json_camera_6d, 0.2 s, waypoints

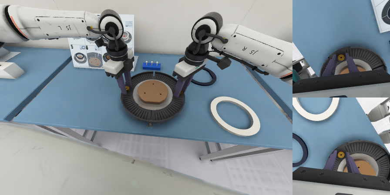R 160 -25 464, 0 61 80, -79 48 -37, 36. L -96 -45 480, 0 61 79, 40 -73 56, 36. Camera 412, 0 -61 -79
{"right": {"position": [0.160, -0.025, 0.464], "rotation": [0.609, 0.631, -0.481, -0.794, 0.485, -0.368], "gripper": 0.036}, "left": {"position": [-0.096, -0.045, 0.480], "rotation": [-0.917, -0.314, 0.245, 0.398, -0.730, 0.556], "gripper": 0.036}}

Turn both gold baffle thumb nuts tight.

{"right": {"position": [0.160, -0.026, 0.464], "rotation": [0.610, 0.631, -0.480, -0.793, 0.485, -0.369], "gripper": 0.000}, "left": {"position": [-0.096, -0.045, 0.480], "rotation": [-0.914, -0.320, 0.249, 0.405, -0.727, 0.554], "gripper": 0.000}}
